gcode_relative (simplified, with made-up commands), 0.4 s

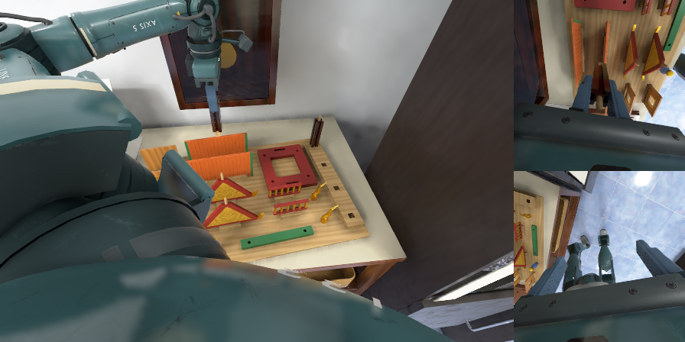R 383 -167 454, 0 0 -100, 0 -100 0, 110. L 349 524 289, 1 0 -100, -63 -77 -1, 24. Base. Head 49 49. Camera 82 58 630, 44 50 -75, 75 -66 0

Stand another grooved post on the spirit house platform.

T2 G91 G1 X0.0 Y0.0 Z0.0 A0.0 B0.0 C0.0 S0.4
M100 (base) -14.8 11.9 12.1
